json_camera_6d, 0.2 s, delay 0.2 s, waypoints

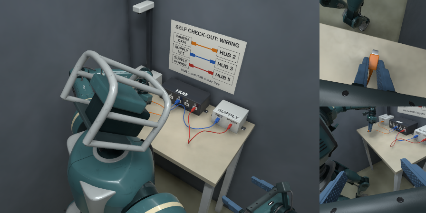R 242 249 779, -49 -22 84, 84 -36 40, 110. L -118 39 1321, -24 91 34, -82 -38 44, 17. Base. Camera 1808, 3 -77 -64
{"right": {"position": [0.242, 0.249, 0.779], "rotation": [-0.217, -0.906, -0.363, 0.845, -0.361, 0.396], "gripper": 0.110}, "left": {"position": [-0.118, 0.039, 1.321], "rotation": [-0.527, 0.174, -0.832, -0.815, -0.381, 0.436], "gripper": 0.017}, "base": [0.000, 0.000, 0.000]}

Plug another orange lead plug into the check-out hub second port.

{"right": {"position": [0.242, 0.249, 0.779], "rotation": [-0.217, -0.906, -0.363, 0.845, -0.361, 0.396], "gripper": 0.110}, "left": {"position": [-0.108, 0.023, 1.316], "rotation": [-0.284, 0.255, -0.924, -0.949, -0.210, 0.234], "gripper": 0.000}, "base": [0.000, 0.000, 0.000]}
